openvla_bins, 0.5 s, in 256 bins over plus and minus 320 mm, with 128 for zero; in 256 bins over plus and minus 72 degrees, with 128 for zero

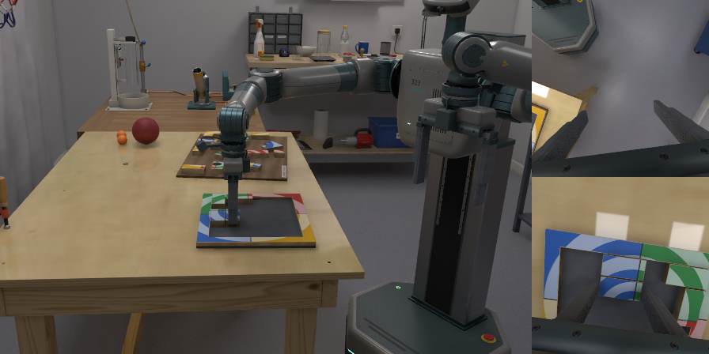R -90 99 1494, -2 94 33, -6 -33 94, 78. L 355 20 1071, -2 94 33, 58 28 -76, 128. Base. Camera 620, 2 -94 -33

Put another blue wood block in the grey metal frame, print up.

128 127 127 128 128 128 185 128 128 128 128 128 128 255 128 128 128
